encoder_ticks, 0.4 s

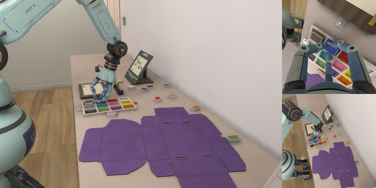R joints -25 39 102 7 53 23, 339 215 30, -38 -2 -92, 92 -4 -38, 24, tips 0 -18 145, 17 7 146, -21 10 146. Torso joints 278. Base. Camera 242 -783 418, 27 90 -35, 96 -29 0
1759,2491,3213,2125,2645,2309,24,0,-18,145,17,7,146,-21,10,146,278,0,0,2048

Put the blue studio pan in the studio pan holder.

1759,2493,3214,2126,2643,2308,9,0,-18,145,10,6,143,-14,8,144,278,0,0,2048
